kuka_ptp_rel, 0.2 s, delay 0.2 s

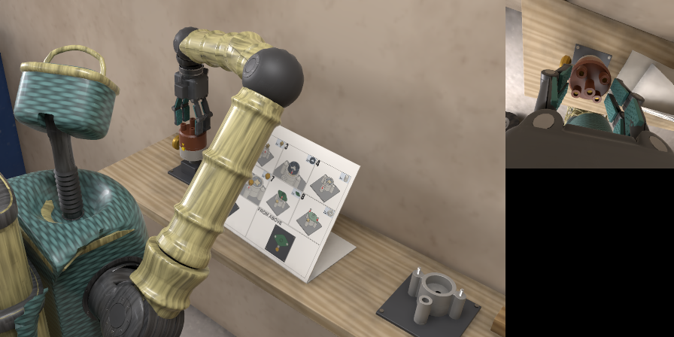R joints 143 2 70 97 143 74 67, 520 252 176, 0 1 -100, 17 -99 -1, 68. Torso joints 337. Camera -298 -950 975, 55 63 -55, 77 -64 3

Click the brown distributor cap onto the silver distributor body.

PTP_REL {A1 1.25, A2 0.21, A3 1.51, A4 -3.59, A5 1.46, A6 4.29, A7 -1.19}
